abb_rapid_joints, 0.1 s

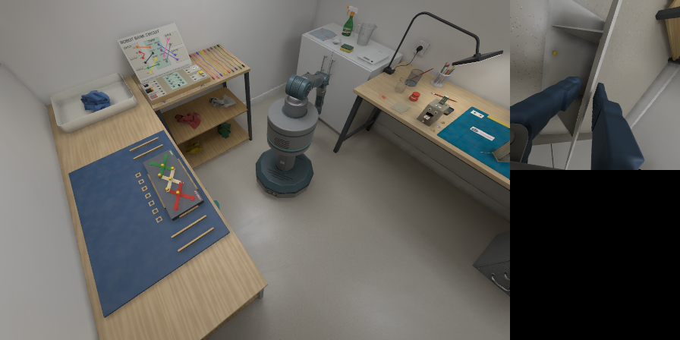R joints 8 106 62 70 32 -67, 538 52 248, 6 50 -87, 12 86 50, 24. Torso joints 48. Base. Camera -1095 -322 1778, 48 28 -83, 47 -88 -2
MoveAbsJ [8.3,106.2,61.6,69.5,32.3,-66.8], vmax, fine, tool0;
g_MoveTo 24.2;
Set_torso [47.7];
Set_base [0.0,0.0,0.0];

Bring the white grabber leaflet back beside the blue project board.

MoveAbsJ [8.9,106.8,60.9,68.9,32.4,-66.7], vmax, fine, tool0;
g_MoveTo 16.1;
Set_base [0.1,0.0,0.0];
